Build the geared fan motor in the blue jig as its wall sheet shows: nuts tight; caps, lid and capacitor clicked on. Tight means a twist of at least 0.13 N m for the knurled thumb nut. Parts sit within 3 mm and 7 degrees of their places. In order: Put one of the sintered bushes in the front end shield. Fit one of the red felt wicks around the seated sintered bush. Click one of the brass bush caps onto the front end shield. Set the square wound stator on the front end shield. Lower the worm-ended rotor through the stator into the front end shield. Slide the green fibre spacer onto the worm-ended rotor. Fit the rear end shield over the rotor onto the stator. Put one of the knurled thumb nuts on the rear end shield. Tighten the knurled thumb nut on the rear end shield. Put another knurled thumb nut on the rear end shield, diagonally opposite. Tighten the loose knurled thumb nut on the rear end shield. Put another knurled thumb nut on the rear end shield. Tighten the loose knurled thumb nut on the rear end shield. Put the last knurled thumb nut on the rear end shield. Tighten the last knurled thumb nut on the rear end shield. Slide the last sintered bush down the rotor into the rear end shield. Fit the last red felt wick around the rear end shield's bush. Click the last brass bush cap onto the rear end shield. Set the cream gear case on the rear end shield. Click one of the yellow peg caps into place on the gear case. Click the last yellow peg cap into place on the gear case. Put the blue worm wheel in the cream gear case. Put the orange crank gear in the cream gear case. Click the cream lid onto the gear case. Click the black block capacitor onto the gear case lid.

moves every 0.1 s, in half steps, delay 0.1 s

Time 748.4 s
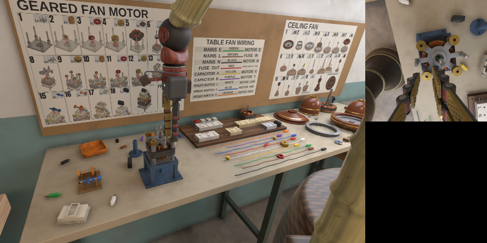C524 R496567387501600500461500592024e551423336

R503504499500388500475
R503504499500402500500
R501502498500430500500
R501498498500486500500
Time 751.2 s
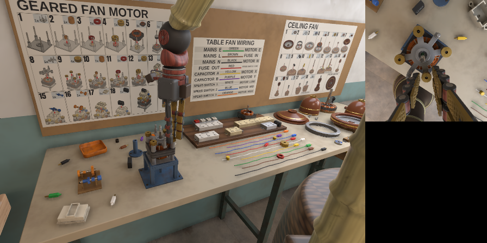C524 R496568387500600500546500589025e551423337

R503484499
R501468498
R501444498
R502432501500498500505
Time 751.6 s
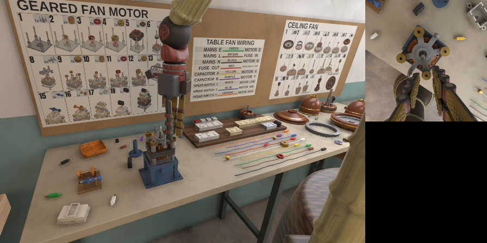C524 R496564387500600500546500589025e552422336

R500434521500492500500
R496454545502484501500
R492492577502474501500
R488526601504466501500
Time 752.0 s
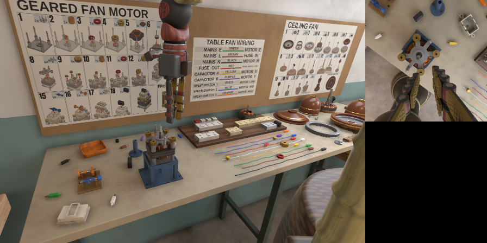C524 R495553393500600501539499592027e556418334

R487550611504462501500
R487558611506460502500
R490564608508462501500
R491566606508462501500
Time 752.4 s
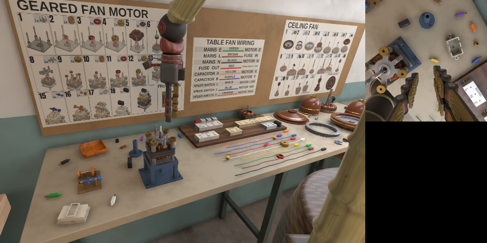C524 R492564417499600502512498599030e549428349

R489570606508464502500
R488572608508464502500
R489572606508464501500
R487570605510464501500
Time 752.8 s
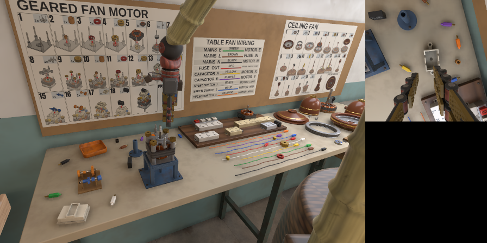C524 R490580439498600505486495599030e543445365

R489570599510464501500
R492568588508468501500
R495554561506478502500
R497536535506488502500
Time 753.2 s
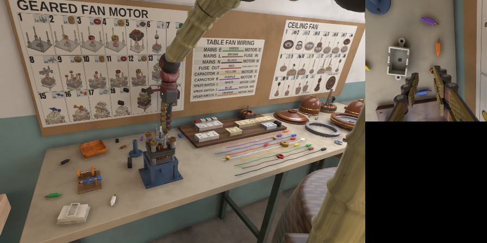C524 R487595459497600508463492593030e539464379

R498514512
R500500500504498501500
hold
hold
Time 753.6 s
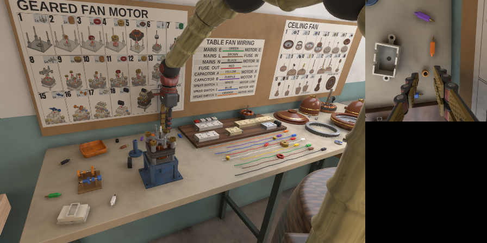C524 R487598462496599509460490591030e538469382

hold
hold
R503508499
R503520499
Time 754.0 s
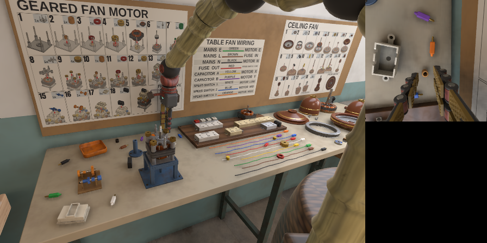C524 R487599462495599510460489591030e538470382

R503528499
R503524499
R503512497
hold
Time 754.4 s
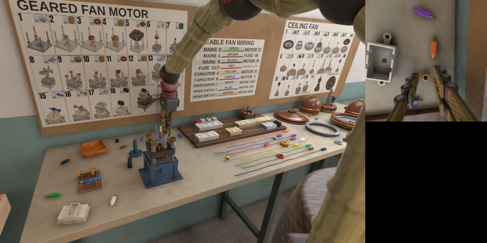C524 R487605463496599509460490591030e538473383

hold
R503496499500500500470
hold
hold
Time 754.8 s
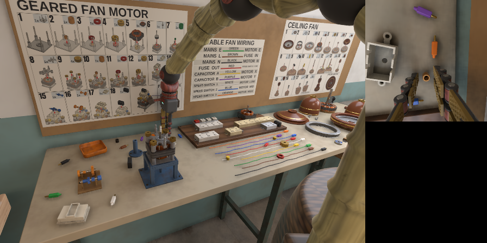C524 R487605462496599510460490591030e538474383

hold
hold
hold
hold
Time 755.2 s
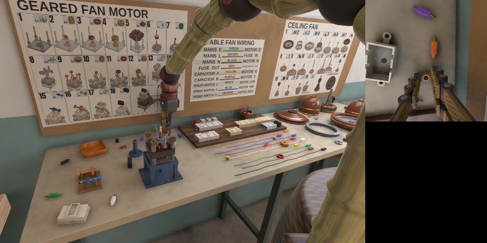C524 R487605463496599509460490591016e538474383

hold
hold
hold
hold
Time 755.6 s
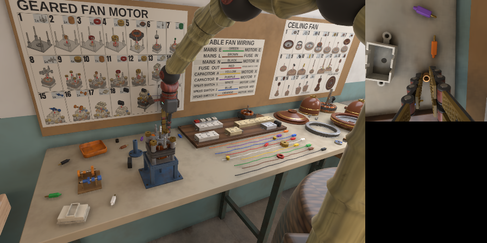C524 R487605463496599509460490591012e538474383

hold
R502482494
R501468490
R500444473500498500500
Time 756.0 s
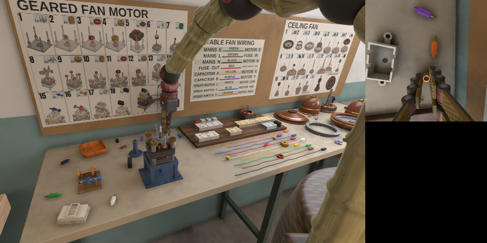C524 R487603462495599510460489591012e538473383

R502430450499496497500
R501418427497492497500
R502418410495490496500
R501418401495490496500
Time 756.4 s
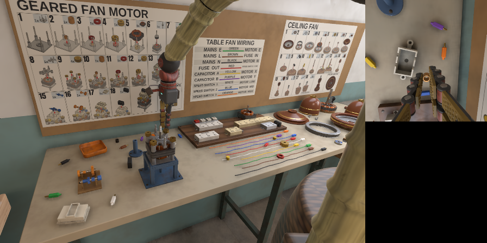C524 R487589451496600509456490589012e539460376

R501420399495492496500
R501420399492492498500
R501420399492490498500
R501418399493490496500
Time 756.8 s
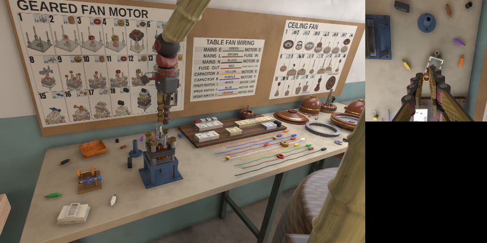C524 R486573431497600506450493587012e542442362

R502420398495490496500
R501424395494490498500
R501432393492490498500
R501450395493490496500
